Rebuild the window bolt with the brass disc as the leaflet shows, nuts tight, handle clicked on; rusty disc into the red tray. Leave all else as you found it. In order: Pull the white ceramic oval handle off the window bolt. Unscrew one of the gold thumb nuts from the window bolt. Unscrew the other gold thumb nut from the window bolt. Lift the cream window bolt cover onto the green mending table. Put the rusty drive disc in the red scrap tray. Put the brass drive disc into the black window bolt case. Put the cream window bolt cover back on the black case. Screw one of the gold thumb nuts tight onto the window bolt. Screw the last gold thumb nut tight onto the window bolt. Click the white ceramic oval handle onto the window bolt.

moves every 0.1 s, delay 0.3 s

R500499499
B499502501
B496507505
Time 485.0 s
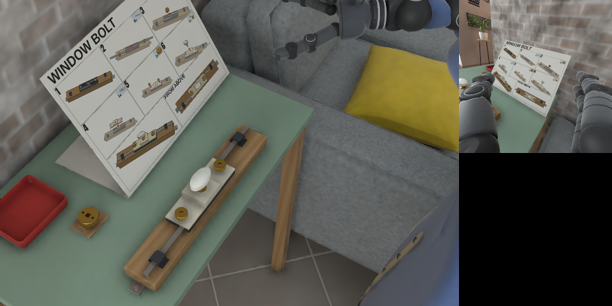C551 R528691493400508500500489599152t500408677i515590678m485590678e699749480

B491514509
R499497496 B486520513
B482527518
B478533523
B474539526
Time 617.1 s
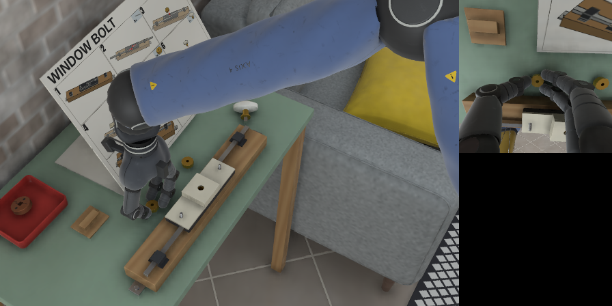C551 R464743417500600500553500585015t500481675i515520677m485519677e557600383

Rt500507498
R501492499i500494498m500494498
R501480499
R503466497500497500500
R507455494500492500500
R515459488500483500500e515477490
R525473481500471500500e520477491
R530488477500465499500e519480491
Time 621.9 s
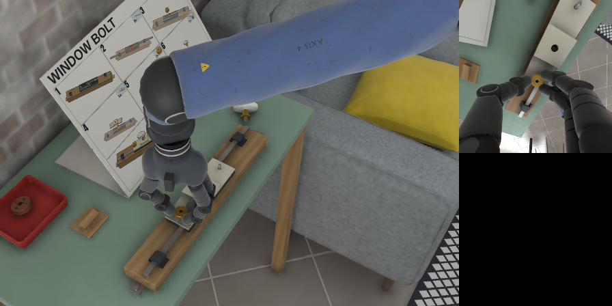C551 R479731406500600500594500466014t500481676i515518677m485518677e581603392

R502499499500551500500
R502499499500550500500
R502499499500550500500
R502499499499550500500
R502499499499550500500e501517508
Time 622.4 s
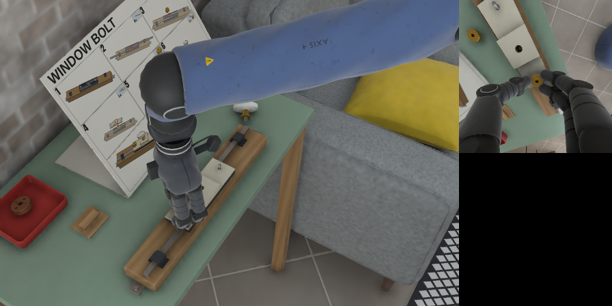C551 R479731407500600500528500404014t500481676i515518677m485518677e584611397

R502499498500550499500
R502499498500549499500
R502498498500548500500
R502498498500548500500
R501499498499549500500e501514505
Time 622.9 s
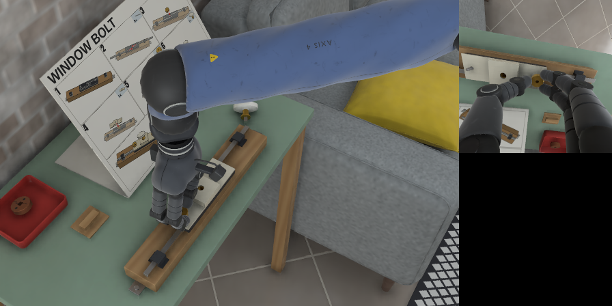C551 R480731407500600500441500419014t500482675i515518677m485518677e586617400

R501499498499549500500
R501499498500549500500
R501498497500549500500
R500498498500549500500e499511504
R500499498500548500500t500507498i500495499m500495499
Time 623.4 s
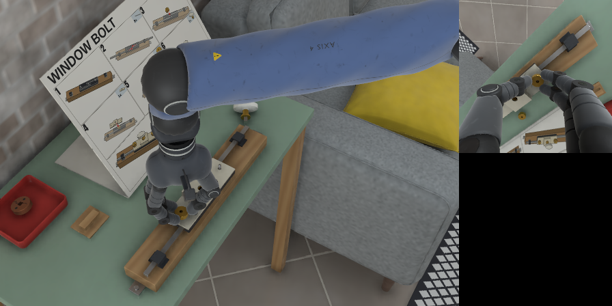C551 R481731406500600500400500496014t500482675i515519677m485519677e587622402

R500499498500548500500t500502500i500499500m500499500
R500499498500549500500t500499500i500501500m500501500
R500499499500534500500t500498500i500502500m500502500
R500499499500510500500t500497500i500503500m500504500
R500497499500485500500i500503500e498495498
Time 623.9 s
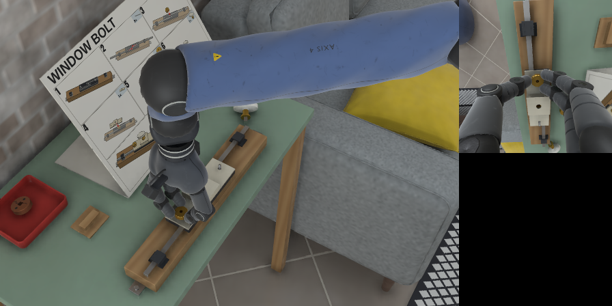C551 R480731405500600500435500576016t500481676i515520678m485519678e587626403

R500494499500466500500m500502500
R501492499500455500500
R502493500500452501500t500499500
R501494500500452501500t500498500m500501500
R501496500501452500500t500497500i500501500
